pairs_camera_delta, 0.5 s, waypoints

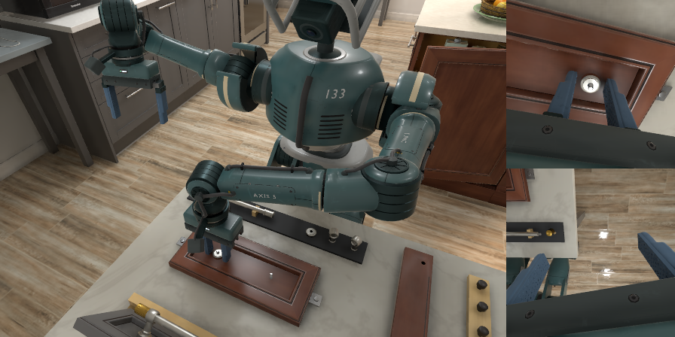R -260 -122 750, 0 84 54, -97 -14 20, 110. L -77 182 718, 2 76 65, -89 -28 35, 34. Base. Camera 627, -2 -76 -65

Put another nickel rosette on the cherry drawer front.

R: position x=+0 y=+0 z=+0 | L: position x=+6 y=-19 z=-14 | base forward=+0 left=+0 turn_left=+0.0
